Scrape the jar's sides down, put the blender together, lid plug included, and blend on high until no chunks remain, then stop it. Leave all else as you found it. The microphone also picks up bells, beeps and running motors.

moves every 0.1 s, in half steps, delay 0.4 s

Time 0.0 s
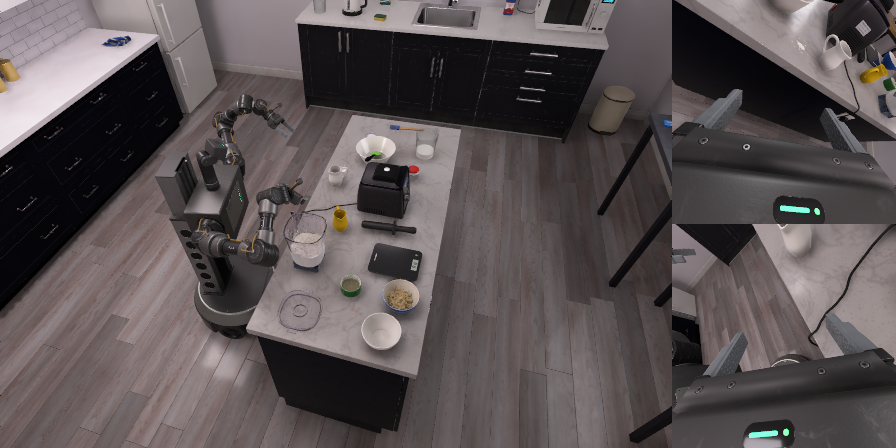C547 R443839613521563574580532450110e417822507 L426842740573557463480466408110e325840774

hold
R500498500 L500498500
R500492500e500492500 L500492500e500492500
R500484500e500484500 L500482500e500484500
R500474500e500474500 L500474500e500474500
R500466500e500466500 L499466498e500466500
R500458500e500458500 L499458498e500458500
R500450500e500452500 L500450500e502452499
R499444498e498448501 L500444500e503448501
R499444498e498448501 L500446500e503448501
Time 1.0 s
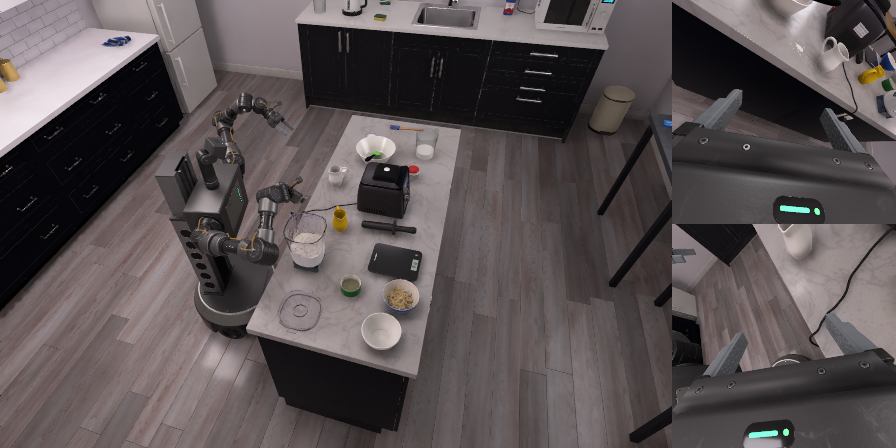C547 R443835613522563574580532450110e417818507 L426838740573557463480466408110e325835774

R500450500e500450500 L499450498e502452499
R500454500e500454500 L500454500e500454500
R500454500e500454500 L500454500e500454500
R498454501e500454500 L500454500e500454500
R500456500e500456500 L499454498e500456500
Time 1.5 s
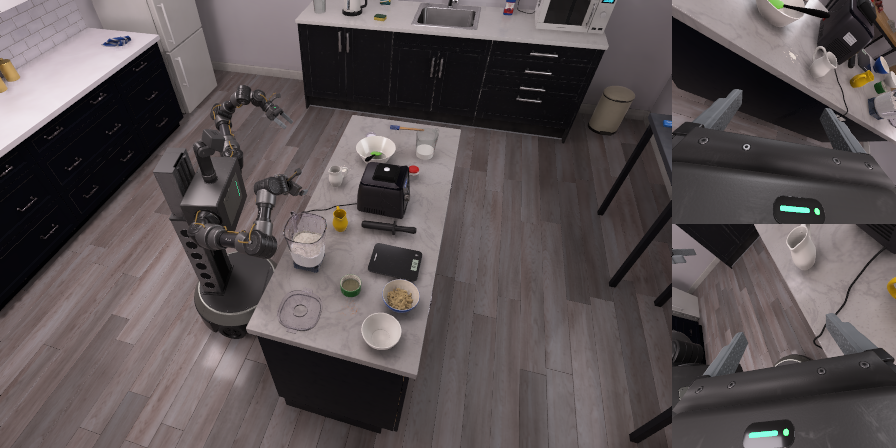C547 R443824613522563574580532450110e416808508 L426826740573557463480466408110e325825774

R500458500e500458500 L500458500e500458500
R499458498e500460500 L500458500e500458500
R499458498e500458500 L500458500e500458500
R500458500e500458500 L500456500e500456500
R500458500e500458500 L500458500e500458500
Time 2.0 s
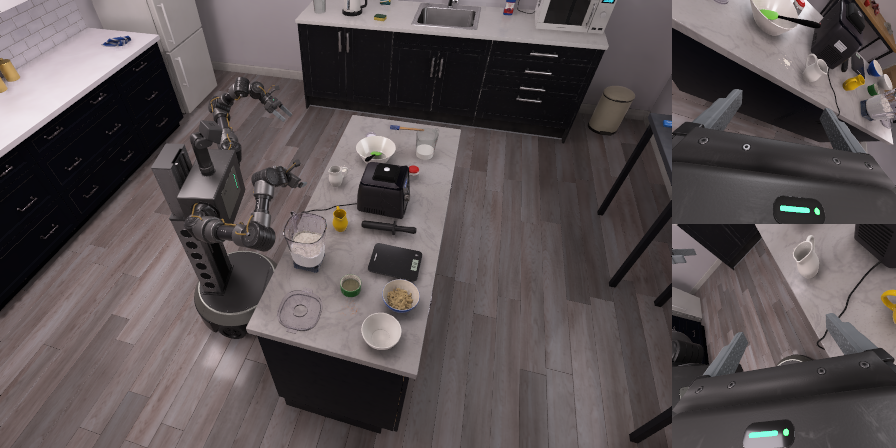C547 R443812613522563574580532450110e416794508 L426814740573557463480466408110e325812774

R500456500e500458500 L500456500e500458500
R500456500e500456500 L500456500e500458500
R500456500e500456500 L499456498e500458500
R500458500e500456500 L499458498e500458500
R500458500e500458500 L500458500e500458500
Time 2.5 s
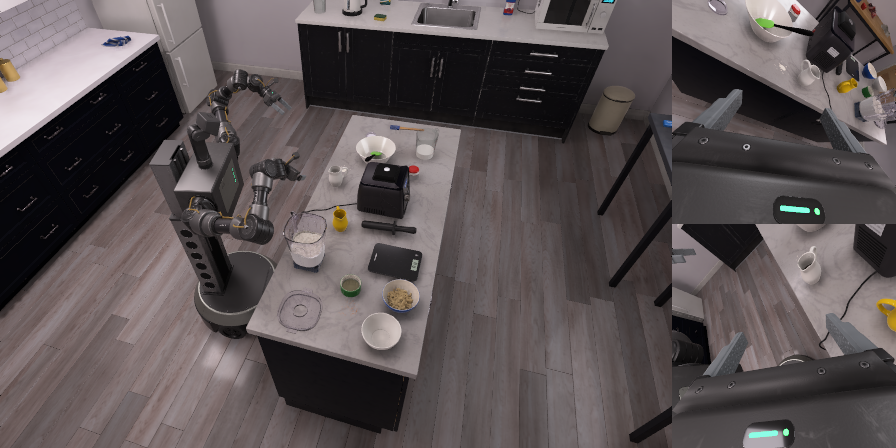C547 R443801613522563574580532450110e416784508 L426804740573557463480466408110e325802774

R500458500e500458500 L500458500e500458500
R499458498e500460500 L500458500e500458500
R499460498e500460500 L500460500e500458500
R499460498e502460499 L500460500e500458500
R500454500e500454500 L500454500e500454500
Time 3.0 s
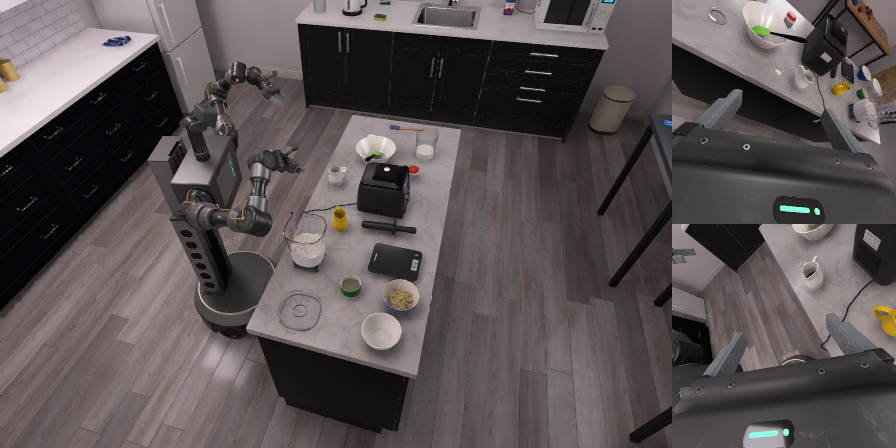C547 R443791613522563574580532450110e416773508 L426793740573557463480466408110e325791774

R500454500e500454500 L499452498e500454500
R500456500e500454500 L499454498e500456500
R500456500e500454500 L500456500e500456500
R500454500e500454500 L500456500e500454500
R500454500e500454500 L500454500e500454500
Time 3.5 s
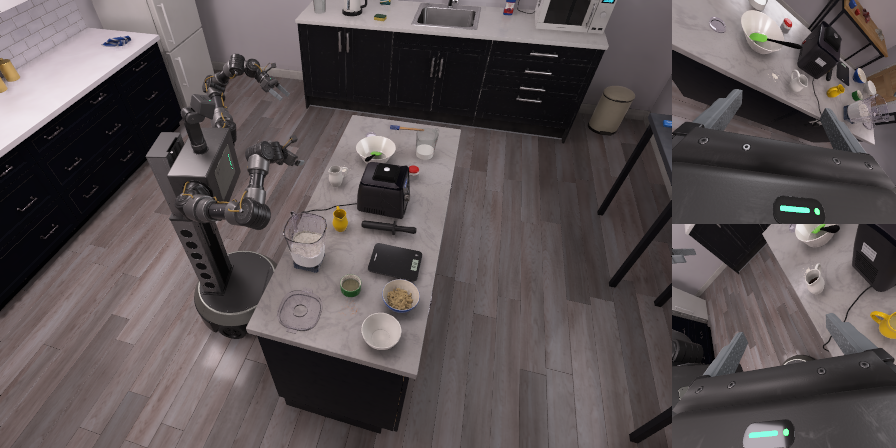C547 R443781613521563574580532450110e416765508 L426784740573557463480466408110e325783774

R500454500e500454500 L499454498e500454500
R500454500e500454500 L500454500e500454500
R500456500e500456500 L500458500e497456499
R499464498e502462499 L500464500e497460499
R499474498e502470496 L500474500e497470499
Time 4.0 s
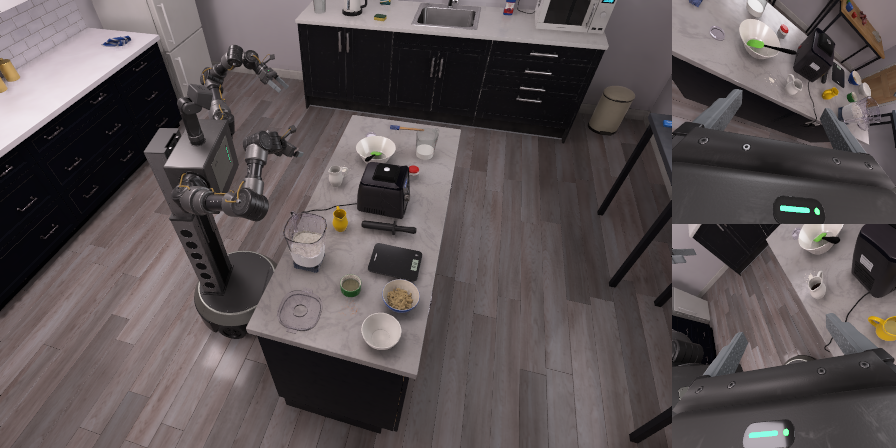C547 R443769613521563574580532450110e416752508 L426772740573557463480466408110e325769774

R500482500 L500482500e500480500
L500492500e500492500
L500496500
hold
hold
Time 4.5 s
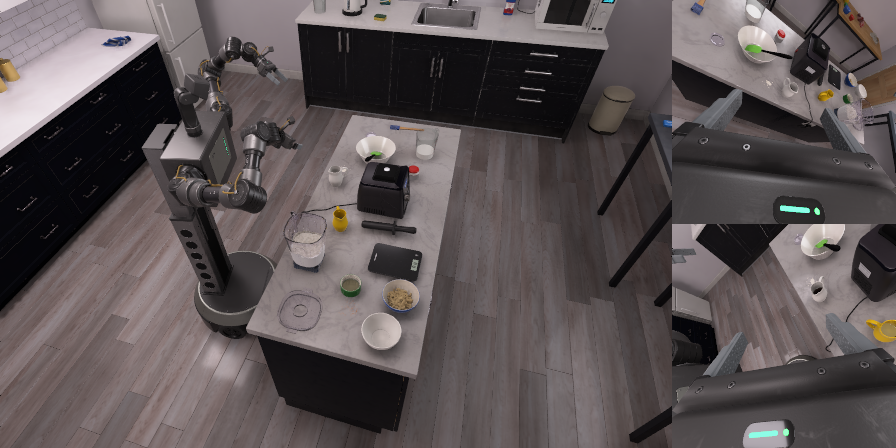C547 R443760613522564574580532450110e417743507 L426763740573557462480466408110e325761774

hold
B503500508
B509500522
B517501540
R505500504 L502502503 B524501555
B528502565
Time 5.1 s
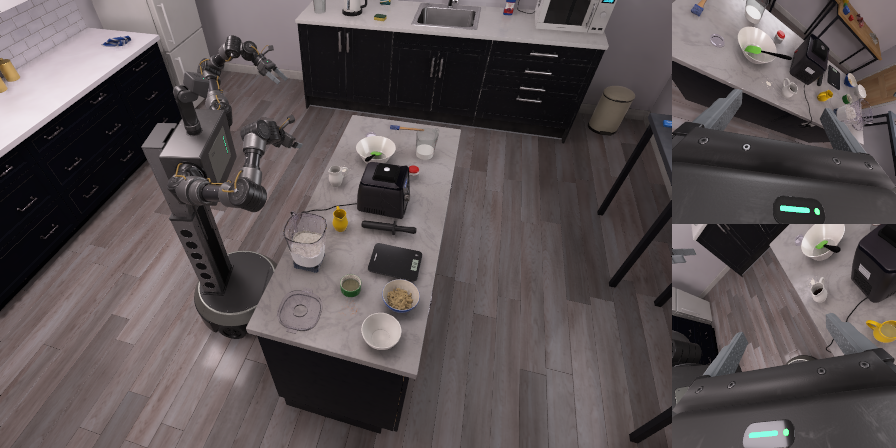C547 R443760613521563574580532450110e418743508 L426762740573557463480466408110e324761774

R503500505 B531502571
B531502573
L497498502 B529502568
B525501560
L497498499 B521501547
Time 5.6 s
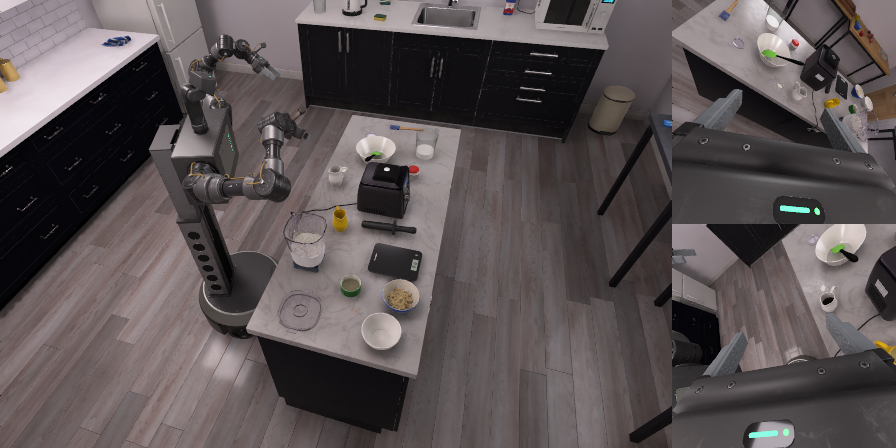C547 R453760633508563577588532464110e450743527 L414762754578557476496466406110e306761770

R498498497 B514501531
L501498494 B506500514
R497498492 L501498494
hold
hold
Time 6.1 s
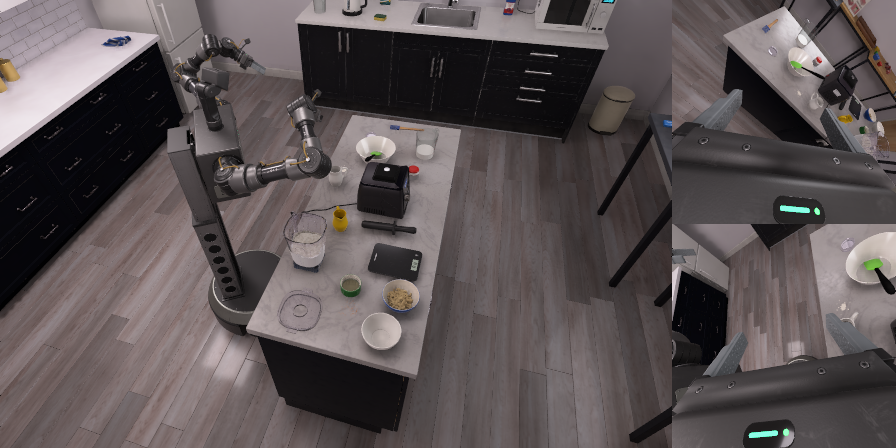C547 R461760659492564577593532484110e478743552 L398762770582557493516466407110e290761762

hold
hold
hold
hold
hold
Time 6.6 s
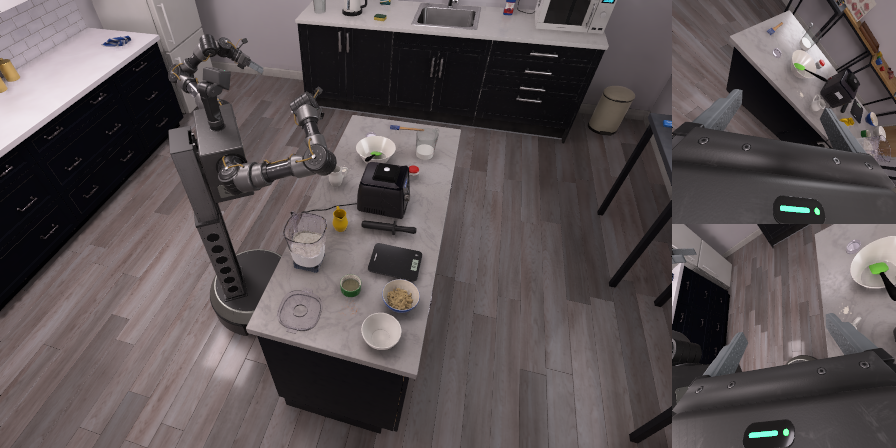C547 R461760659491563577594531485110e478743552 L396762770582557494517466408110e291761762

R511514502497500495460
R527532509494500490460
R547558515489498483460
R564578519486498478460
R574590520483498473466
